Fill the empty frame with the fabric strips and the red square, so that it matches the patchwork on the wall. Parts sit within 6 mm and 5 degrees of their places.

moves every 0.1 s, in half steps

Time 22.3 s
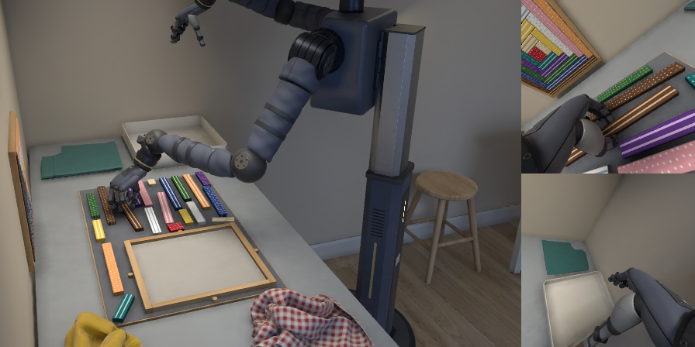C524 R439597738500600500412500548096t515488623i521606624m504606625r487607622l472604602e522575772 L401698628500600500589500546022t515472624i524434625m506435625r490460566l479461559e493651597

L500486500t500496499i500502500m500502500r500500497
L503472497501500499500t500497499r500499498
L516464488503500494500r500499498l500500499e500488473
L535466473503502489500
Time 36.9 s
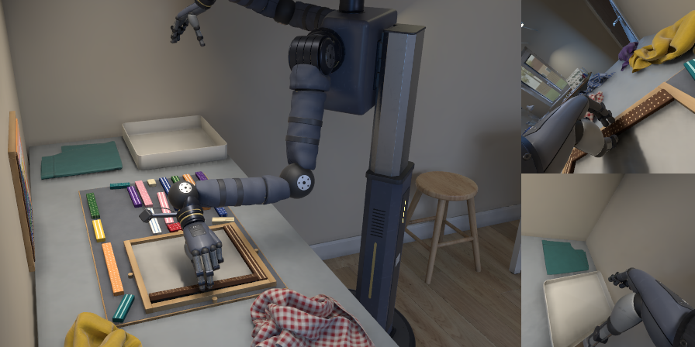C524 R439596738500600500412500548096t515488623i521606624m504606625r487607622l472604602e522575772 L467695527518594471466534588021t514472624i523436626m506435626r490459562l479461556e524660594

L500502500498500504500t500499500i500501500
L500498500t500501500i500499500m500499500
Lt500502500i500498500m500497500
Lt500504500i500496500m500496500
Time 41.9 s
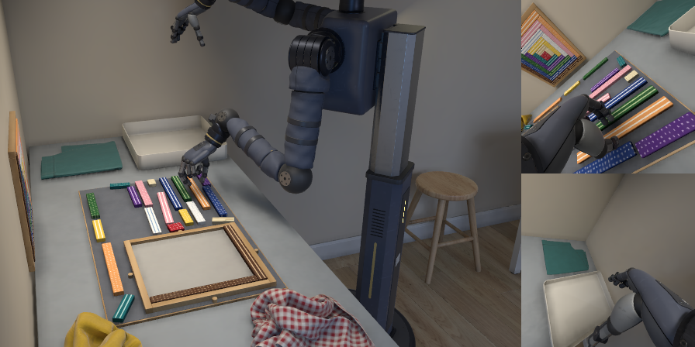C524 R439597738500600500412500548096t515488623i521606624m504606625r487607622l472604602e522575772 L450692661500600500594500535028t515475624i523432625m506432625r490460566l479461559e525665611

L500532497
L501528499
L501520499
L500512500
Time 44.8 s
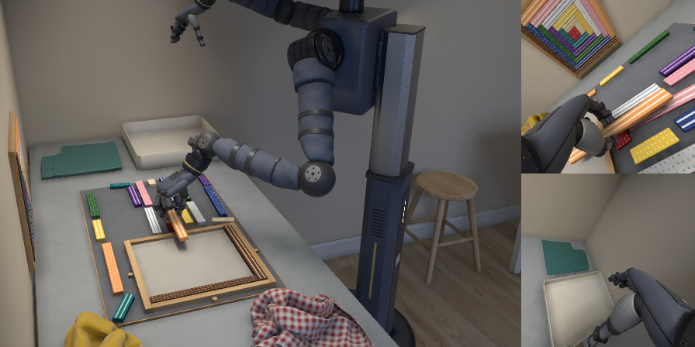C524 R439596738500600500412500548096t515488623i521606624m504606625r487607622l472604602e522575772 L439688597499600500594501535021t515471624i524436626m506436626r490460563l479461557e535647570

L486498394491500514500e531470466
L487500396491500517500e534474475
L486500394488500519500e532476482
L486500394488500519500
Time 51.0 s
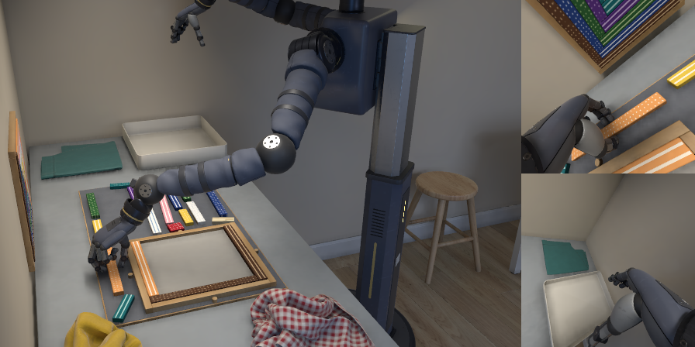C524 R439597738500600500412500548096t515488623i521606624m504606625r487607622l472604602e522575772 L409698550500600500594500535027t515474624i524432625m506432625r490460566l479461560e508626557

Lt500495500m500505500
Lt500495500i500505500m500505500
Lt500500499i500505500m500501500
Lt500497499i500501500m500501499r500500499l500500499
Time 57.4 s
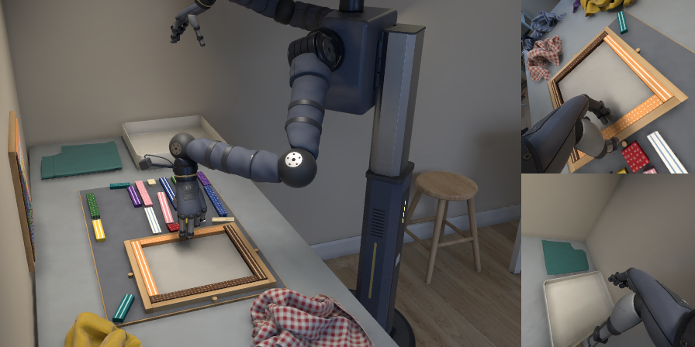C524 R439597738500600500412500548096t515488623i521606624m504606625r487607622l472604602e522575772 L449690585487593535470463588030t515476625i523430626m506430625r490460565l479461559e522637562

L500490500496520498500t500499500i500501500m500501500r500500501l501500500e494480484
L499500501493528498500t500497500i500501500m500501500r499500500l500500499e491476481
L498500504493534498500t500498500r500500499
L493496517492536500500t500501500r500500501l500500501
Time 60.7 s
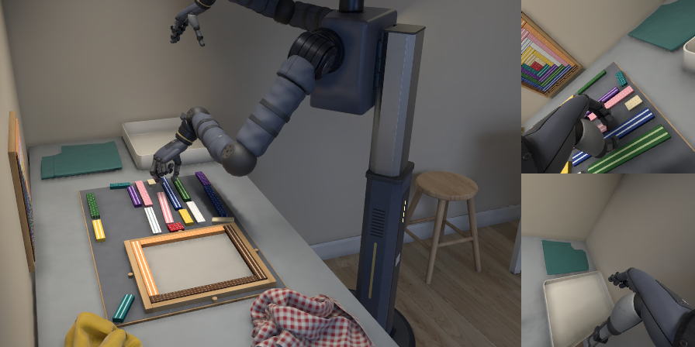C524 R439597738500600500412500548096t515488623i521606624m504606625r487607622l472604602e522575772 L427691663500600500593500536027t515474624i523432625m506432625r490460566l479461560e487648600

L500500500e553544535
Le555542540
L500500500e554540545
Le549532542
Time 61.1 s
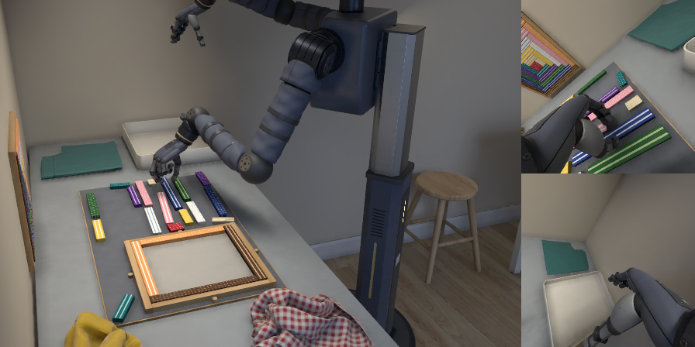C524 R439597738500600500412500548096t515488623i521606624m504606625r487607622l472604602e522575772 L427691663501600500593499536027t515474624i523432625m506432625r490460566l479461560e499657608

hold
hold
hold
L501514499
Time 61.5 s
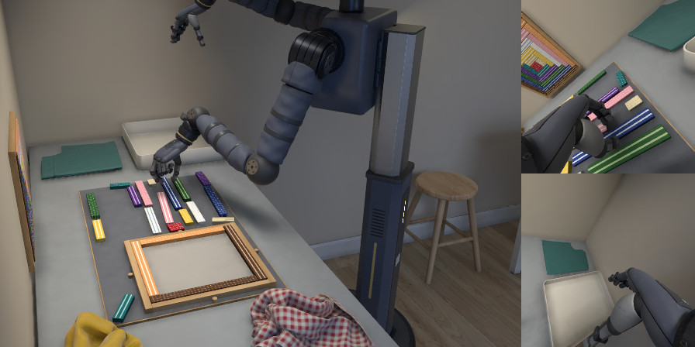C524 R439596738500600500412500548096t515488623i521606624m504606625r487607622l472604602e522575772 L427691663500600500593500536027t515474624i523432625m506432625r490460566l479461560e502659611

L501528499500500503500
L503532500
L501528501
L500520500
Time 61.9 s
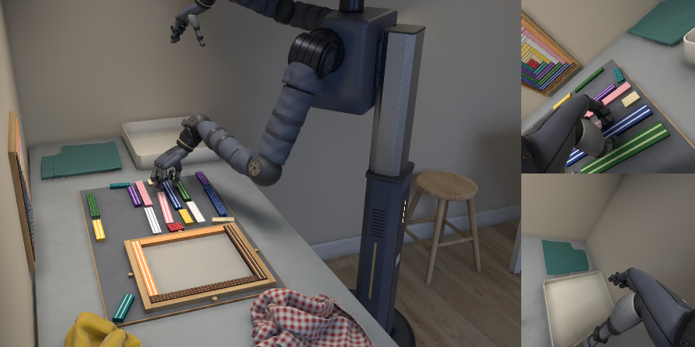C524 R439597738500600500412500548096t515488623i521606624m504606625r487607622l472604602e522575772 L427697663499600500593501536027t515474624i523432625m506432625r490460566l479461560e504660611

L500512500
hold
hold
Lt500496500i500504500m500504500
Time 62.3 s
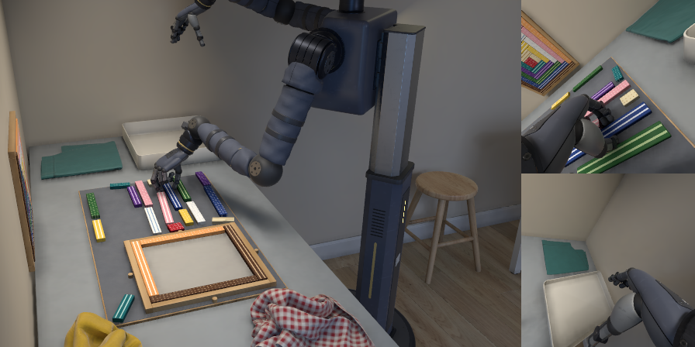C524 R439597738500600500412500548096t515488623i521606624m504606625r487607622l472604602e522575772 L427698663499600500593501536027t515474624i523432625m506432625r490460566l479461560e504660611

Li500505500m500505500
Lt500496500i500505500m500505500
Lt500499500i500501500m500501500
L500498500t500497499r500500499l500500499
L501486499r500500498l500499498
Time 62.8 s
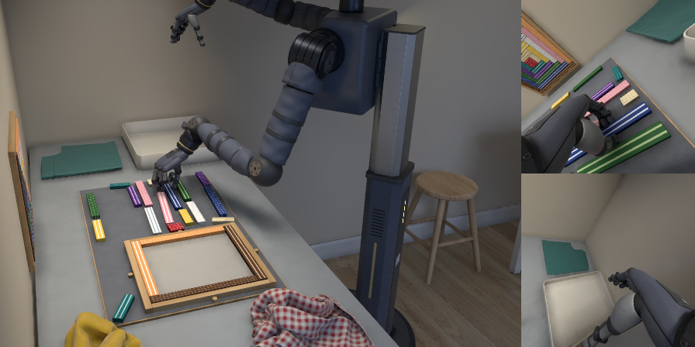C524 R439597738500600500412500548096t515488623i521606624m504606625r487607622l472604602e522575772 L427698663499600500593501536022t515472625i523435626m506435626r490460566l479461560e504660611

L502472496t500496499i500502499m500502499r500500497
L509464481502500496500i500503499l501500498
L520466463500500492500
L534470437501500489500
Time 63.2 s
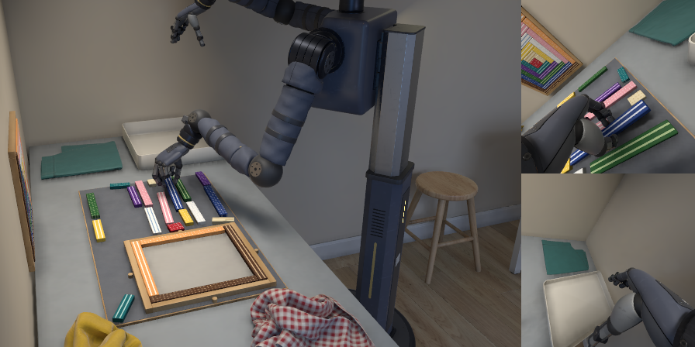C524 R439597738500600500412500548096t515488623i521606624m504606625r487607622l472604602e522575772 L430692659502600500593498536021t515471624i524436625m507435625r490460563l479461557e504659608

L545476416501500486500
L553486404502500485500
L555494402502500485500
L555500402502498485500r500499499
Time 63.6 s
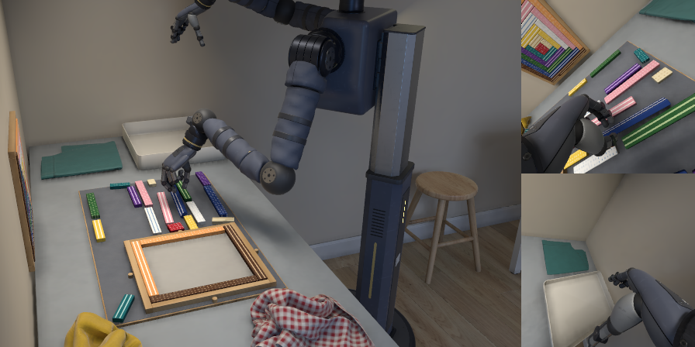C524 R439597738500600500412500548096t515488623i521606624m504606625r487607622l472604602e522575772 L441688640512599502593488535016t515468624i523437625m506437625r490460563l479461557e513657592

L555500402502498485500
L555500402501500486500t500498501i500503501m500504501r500500503l500500503
L555500402501500486500
L555502402502500485500t500497500i500504500m500504500e561460434
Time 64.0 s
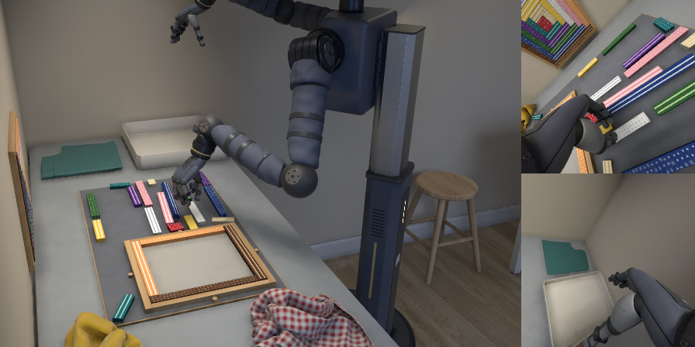C524 R439597738500600500412500548096t515488623i521606624m504606625r487607622l472604602e522575772 L453688619522597504591478536012t515467624i524440626m506440626r490460565l479461559e527651577

L552502402502498485500t500495500i500506500m500506500e561456439
L547500415501498486500t500495500i500506500
L527500452t500496500i500506500m500505500
Lt500495500i500505500m500505500
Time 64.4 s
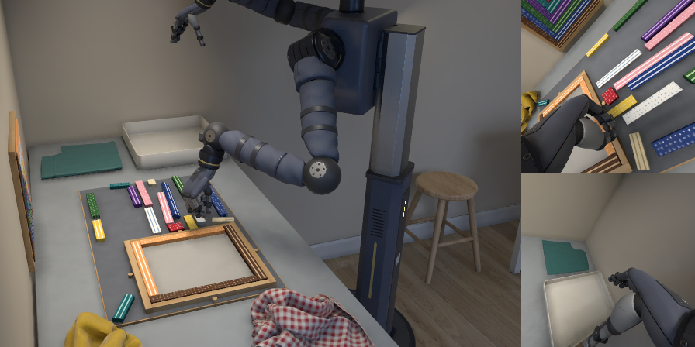C524 R439596738500600500412500548096t515488623i521606624m504606625r487607622l472604602e522575772 L462688602531595505588469536001t515462624i524446626m506446626r490460566l479461560e538644567

L499500501t500495500
Lt500497499i500504499m500502499l500500499
Lt500497499m500502499r500500499l500500498
Li499502499r500500498
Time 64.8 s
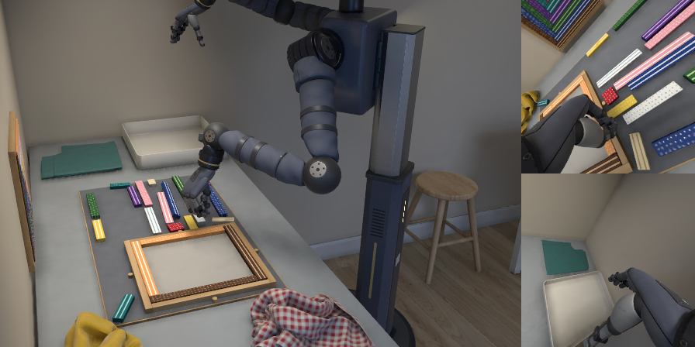C524 R439597738500600500412500548096t515488623i521606624m504606625r487607622l472604602e522575772 L462688603531595505588469536000t515459624i524450626m507449625r490460566l479461559e537644567

hold
hold
L491498517497502508500t500498499i500500499m500500499
L480496534493502519500t500505500i501493501m500493500r500500501
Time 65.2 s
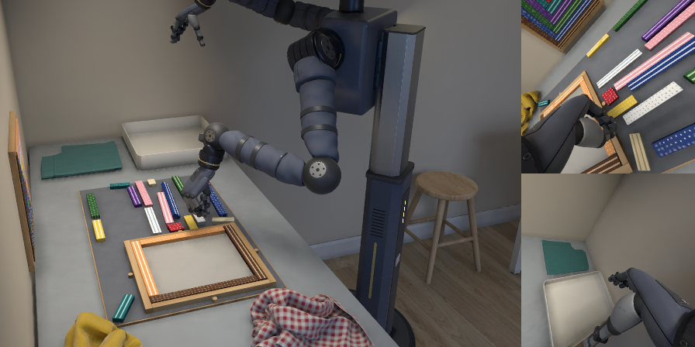C524 R439597738500600500412500548096t515488623i521606624m504606625r487607622l472604602e522575772 L461688604529596504589472536000t515459624i524449625m507449625r490460564l479461558e537644567

L468496554492502526500t500513500i500489500m500486500r500500502l500500501
L458498570490504531500t500515500i500484500m500485500l500500502
L451500580487504533500i500489499
L449500581487504533500i500494500
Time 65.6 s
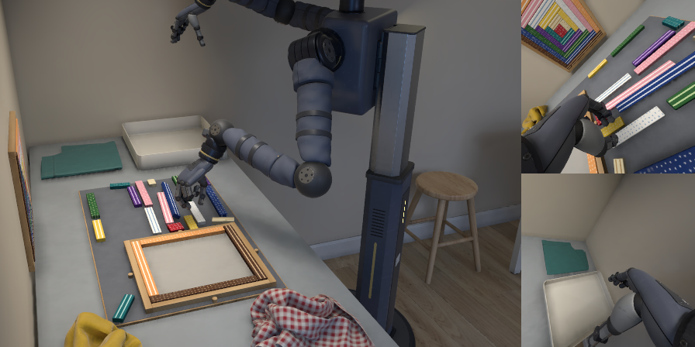C524 R439596738500600500412500548096t515488623i521606624m504606625r487607622l472604602e522575772 L452688617508600496593494535024t515473624i524434625m507433625r490460566l478461559e532651575

L449500581488504532500
L449500581490504533500
L451500580488504535500e467526556
L454500574490506533500
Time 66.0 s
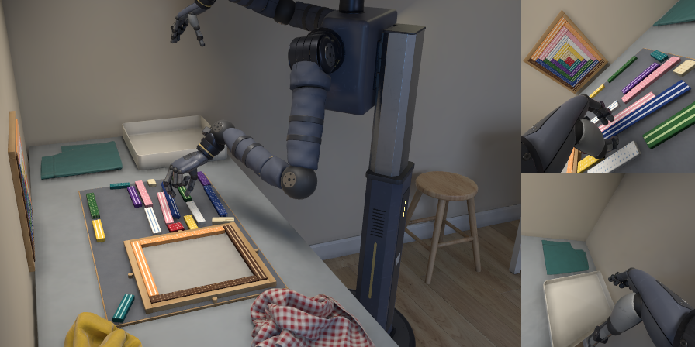C524 R439596738500600500412500548096t515488623i521606624m504606625r487607622l472604602e522575772 L440688634483598487593520532027t515474624i524432626m507432625r490460566l478461560e524658588

L462502559491504529500
L474502543493502522500
L488500522496502514500
hold
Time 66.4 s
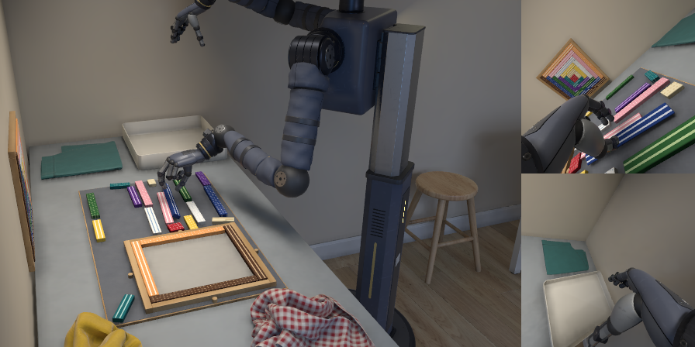C524 R439597738500600500412500548096t515488623i521606624m504606625r487607622l472604602e522575772 L433688644467593482589537528027t515474624i524432626m507432625r490460566l478461560e521660595

hold
hold
hold
hold
L500500497
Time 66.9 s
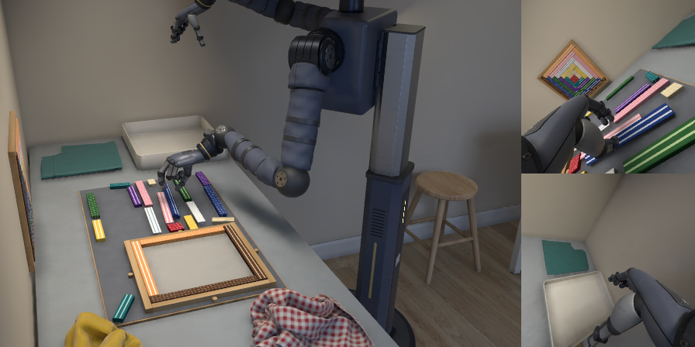C524 R439597738500600500412500548096t515488623i521606624m504606625r487607622l472604602e522575772 L433688643467593483588537528027t515474624i524432626m507432625r490460566l478461560e522660595

hold
hold
hold
hold
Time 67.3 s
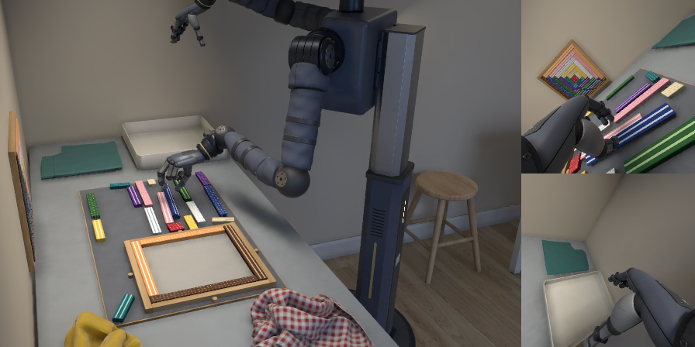C524 R439597738500600500412500548096t515488623i521606624m504606625r487607622l472604602e522575772 L433688643467593483588537528027t515474624i524432626m507432625r490460566l478461560e522660595

L496506498506502489500
L492512497512504481500
L490514495517504477500
L492516497515502478500
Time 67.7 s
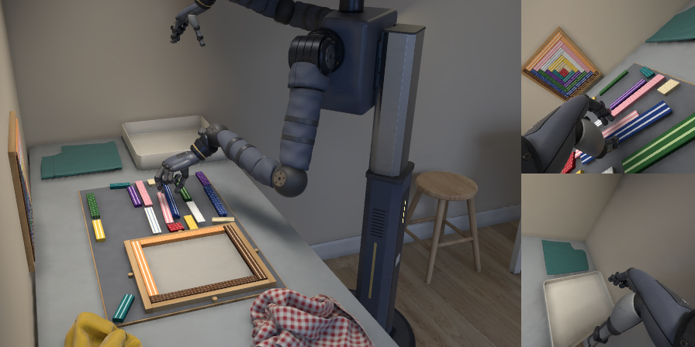C524 R439597738500600500412500548096t515488623i521606624m504606625r487607622l472604602e522575772 L432691643479597492593522529027t515474624i524432626m507432625r490460566l478461560e520660594

L496518498509502486500
L500520500503502494500
L499514499
L493506498
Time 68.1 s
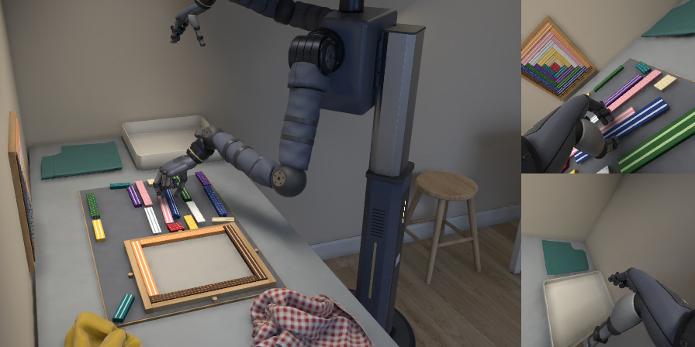C524 R439597738500600500412500548096t515488623i521606624m504606625r487607622l472604602e522575772 L431694643483598495594517529027t515474624i524432626m507432625r490460566l478461560e519659594

L489502497
L488500495
L489500497
L490500498
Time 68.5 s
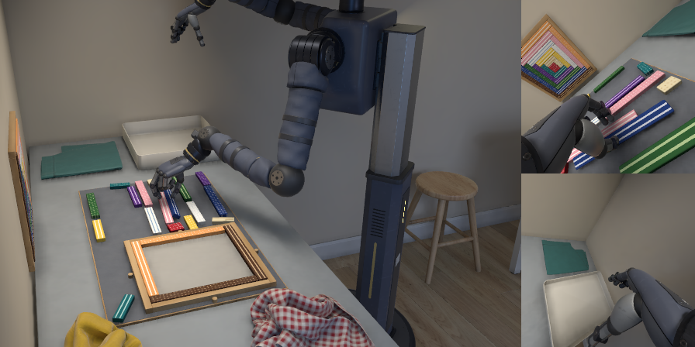C524 R439597738500600500412500548096t515488623i521606624m504606625r487607622l472604602e522575772 L429694642484598495594517529027t515474624i524432626m507432625r490460566l478461560e518659594

hold
L499496499
L503488500e493498495
L506482500e495498494
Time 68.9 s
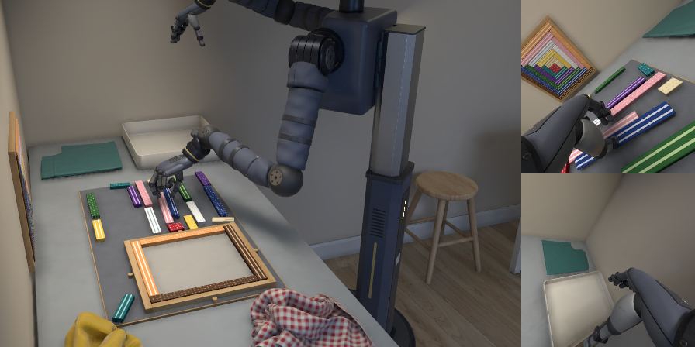C524 R439597738500600500412500548096t515488623i521606624m504606625r487607622l472604602e522575772 L429693642483598495594518529027t515474624i524432626m507432625r490460566l478461560e517659593

L506486503498500507500e504500496
L506494503495500515500e514500498
L507498502493500522500
L507498502492498526500
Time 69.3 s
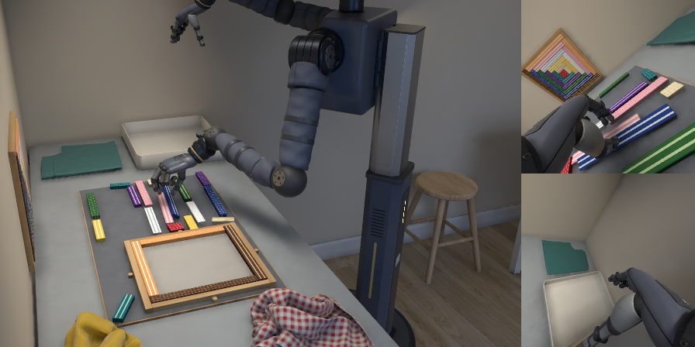C524 R439596738500600500412500548096t515488623i521606624m504606625r487607622l472604602e522575772 L430691642471595491591530528027t515474624i524432626m507432625r490460566l478461560e519659593

L508500503491500529500
L507498502491500529500
L507500502492500524500
L504500502493500519500
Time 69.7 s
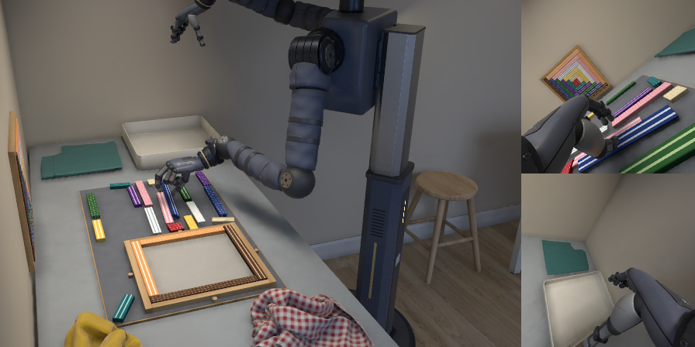C524 R439597738500600500412500548096t515488623i521606624m504606625r487607622l472604602e522575772 L430691642454588485584548526027t515474624i524432626m507432625r490460566l478461560e525660593

L503500500497500511500
hold
hold
hold
L500500500502500493500
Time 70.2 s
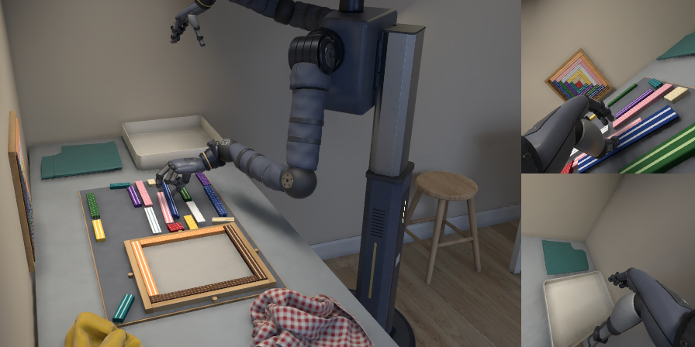C524 R439597738500600500412500548096t515488623i521606624m504606625r487607622l472604602e522575772 L430691642451586485582551525027t515474624i524432626m507432625r490460566l478461560e526660593

L499500501505500485500
L499500501507500478500
L499500501508500474500
L501500501510500472500e475496499
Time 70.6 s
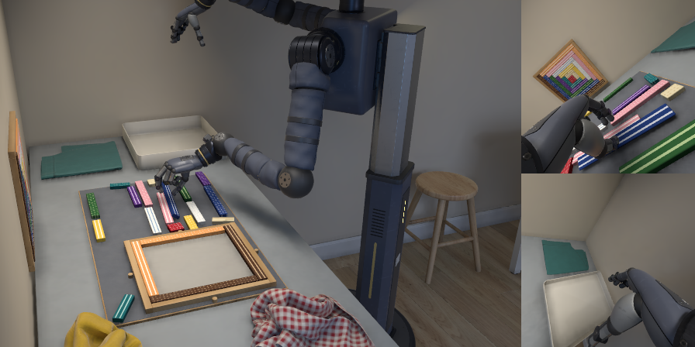C524 R439597738500600500412500548096t515488623i521606624m504606625r487607622l472604602e522575772 L431691643464593489589537527027t515474624i524432626m507432625r490460566l478461560e523660593

L500500503510502472500
L500500503507502475500
L499502501505500479500
L500510500503500489500
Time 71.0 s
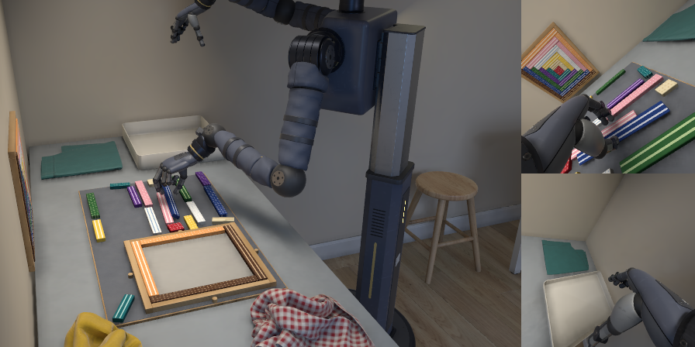C524 R439597738500600500412500548096t515488623i521606624m504606625r487607622l472604602e522575772 L431692643482598494594519528027t515474624i524432626m507432625r490460566l478461560e518659594

L500518500
L499514499
L496506498
L492502497
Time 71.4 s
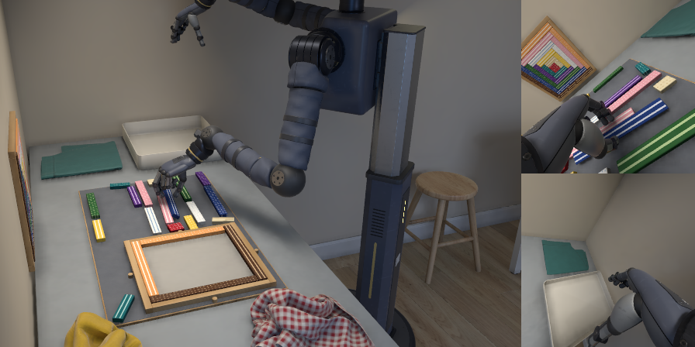C524 R439596738500600500412500548096t515488623i521606624m504606625r487607622l472604602e522575772 L431694643483598495594518528027t515474624i524432626m507432625r490460566l478461560e518659594

L489500497
L489500497
L492500497
hold
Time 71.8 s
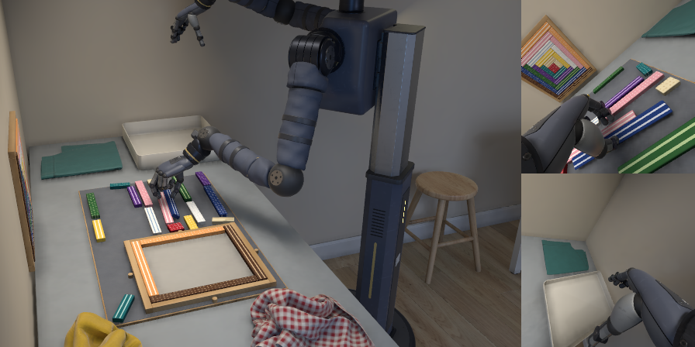C524 R439597738500600500412500548096t515488623i521606624m504606625r487607622l472604602e522575772 L429694642483598495594518528027t515474624i524432626m507432625r490460566l478461560e517659594

L500496500
L501488501
L504482502
L507486502498500507500
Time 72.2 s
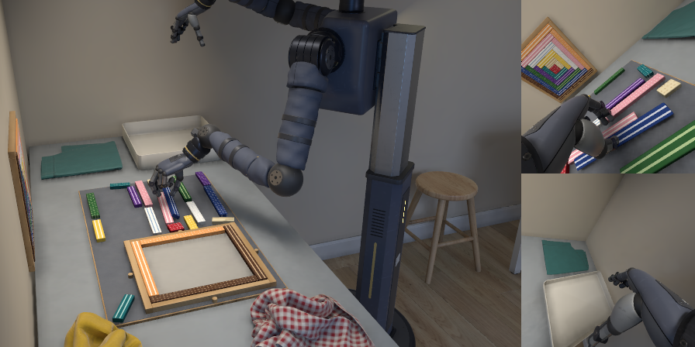C524 R439597738500600500412500548096t515488623i521606624m504606625r487607622l472604602e522575772 L429692643483598495594518528027t515474624i524432626m507432625r490460566l478461560e517659594

L507494502495500515500
L506498503493500522500
L504498502492500526500
L507500502490500528500
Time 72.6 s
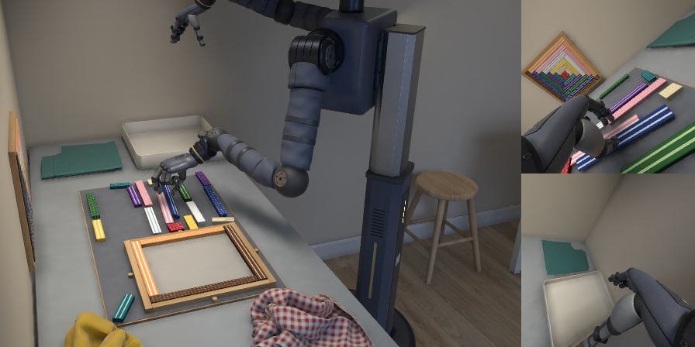C524 R439597738500600500412500548096t515488623i521606624m504606625r487607622l472604602e522575772 L429691643469594490590533527027t515474624i524432626m507432625r490460566l478461560e521660593

L507500502490500528500
L506500503492500524500
L504498502493500519500
L503500500497500511500
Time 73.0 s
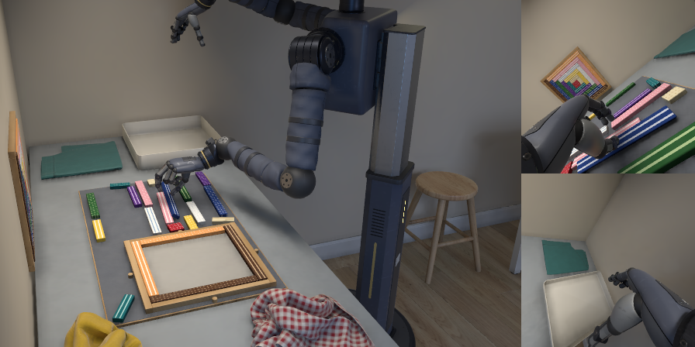C524 R439597738500600500412500548096t515488623i521606624m504606625r487607622l472604602e522575772 L430691643453587485583550524027t515474624i524432626m507432625r490460566l478461560e526660594

L500500500
hold
hold
L500500500502500493500e490498495
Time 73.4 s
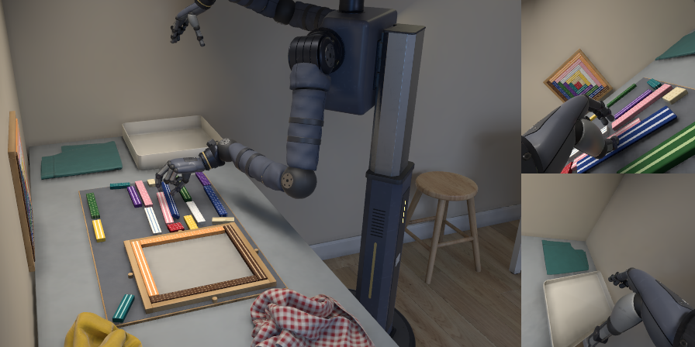C524 R439597738500600500412500548096t515488623i521606624m504606625r487607622l472604602e522575772 L430691643452586484583551524027t515474624i524432626m507432625r490460566l478461560e526660594

L501500499505500485500
L500500497507500478500
L499500496508500474500
L500500497510500472500
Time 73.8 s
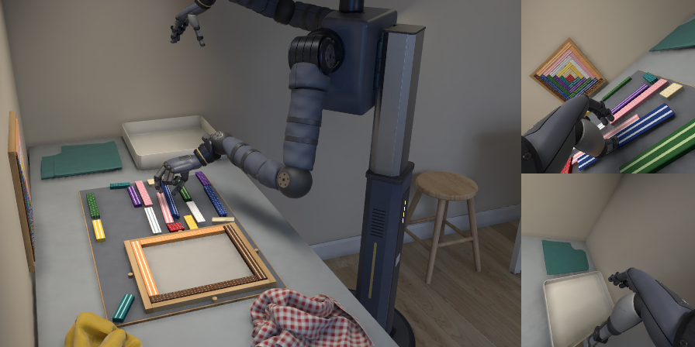C524 R439597738500600500412500548096t515488623i521606624m504606625r487607622l472604602e522575772 L430691643467594489590535527027t515474624i524432626m507432625r490460566l478461560e523660593

L501502499510500472500
L500500500508500476500
L500502500507500481500
L500510500503500489500
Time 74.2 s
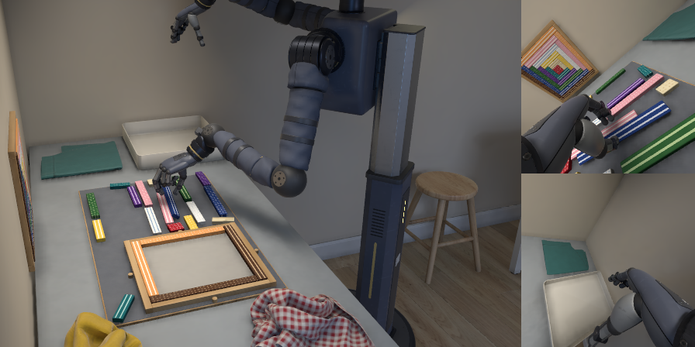C524 R439597738500600500412500548096t515488623i521606624m504606625r487607622l472604602e522575772 L431692643482598495594518528027t515474624i524432626m507432625r490460566l478461560e519660594

L501518499
L499514499
L494506497
L489502497
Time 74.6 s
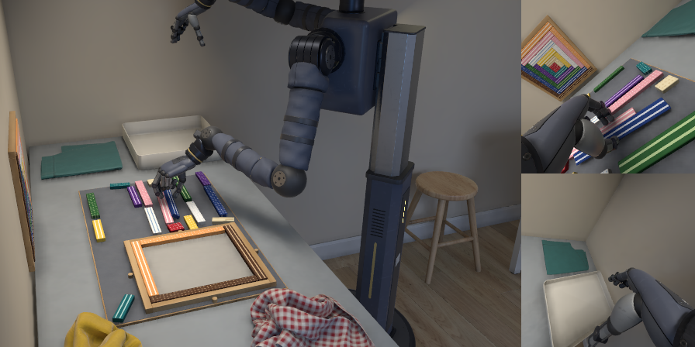C524 R439596738500600500412500548096t515488623i521606624m504606625r487607622l472604602e522575772 L430694642483598495594518528027t515474624i524432626m507432625r490460566l478461560e519660594

L486502496
L487500498
L490498498
L494498497
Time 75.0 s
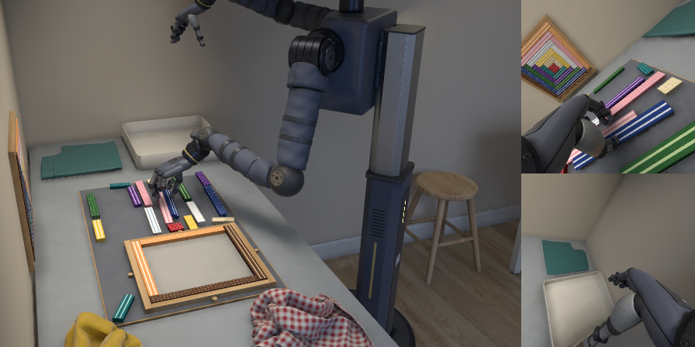C524 R439597738500600500412500548096t515488623i521606624m504606625r487607622l472604602e522575772 L428694642483598495594518528027t515475624i524432626m507432625r490460566l478461560e518660594

L499498499
L503490500
L506482500
L507486502498500507500
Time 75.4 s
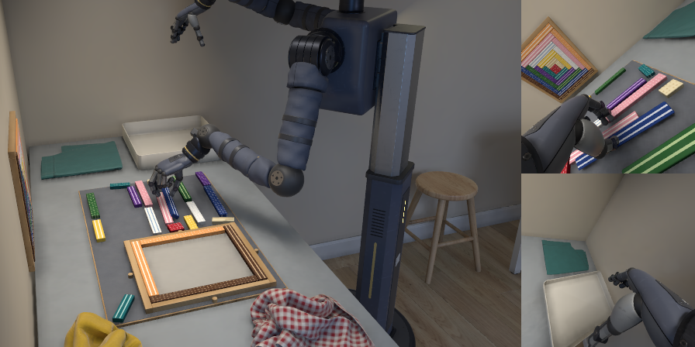C524 R439597738500600500412500548096t515488623i521606624m504606625r487607622l472604602e522575772 L428692642482598495594518528027t515474624i524432626m507432625r490460566l478461560e518659594

L506494503495500515500
L507498502493500522500e517500492
L507498502492500526500
L507498502491500529500
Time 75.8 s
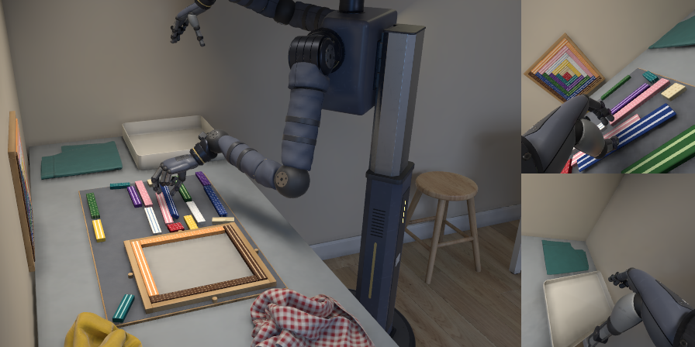C524 R439597738500600500412500548096t515488623i521606624m504606625r487607622l472604602e522575772 L429691642466593489589536527027t515474624i524432626m507432625r490460566l478461560e521660593

L508500503490500528500
L507500502492500524500
L504498502493500519500
L501500501497500511500
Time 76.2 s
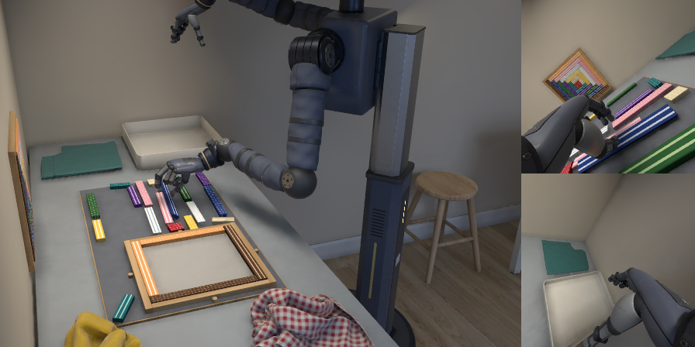C524 R439596738500600500412500548096t515488623i521606624m504606625r487607622l472604602e522575772 L430691642451586484582551524027t515474624i524432626m507432625r490460566l478461560e526660593

hold
L500500500501500501500
hold
hold
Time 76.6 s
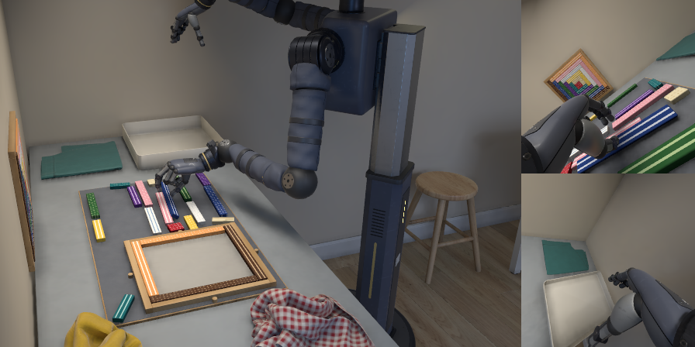C524 R439597738500600500412500548096t515488623i521606624m504606625r487607622l472604602e522575772 L430691642450585485582552525027t515474624i524432626m507432625r490460566l478461560e526660593

L500500500503500492500
L500500500504500483500
L499498499507500478500
L499500499508500474500
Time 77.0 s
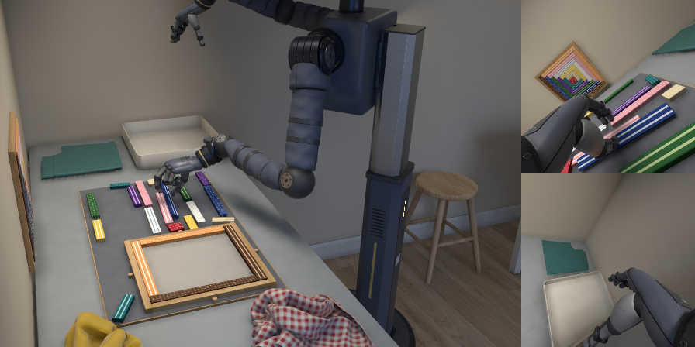C524 R439597738500600500412500548096t515488623i521606624m504606625r487607622l472604602e522575772 L430691642462592488588540527027t515474624i524432626m507432625r490460566l478461560e525660593

L499500499509500471500
L500502500509500471500
L500500500508500476500
L500500500507500481500
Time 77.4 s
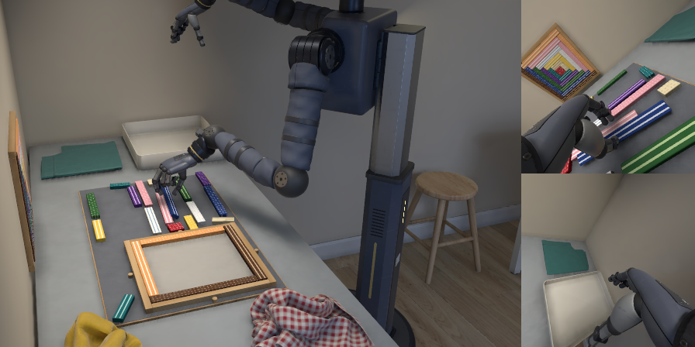C524 R439597738500600500412500548096t515488623i521606624m504606625r487607622l472604602e522575772 L431692642480598494594521528027t515474624i524432626m507432625r490460566l478461560e521660594

L500508500503500489500e486496499
L499518499
L499516499
L496508498
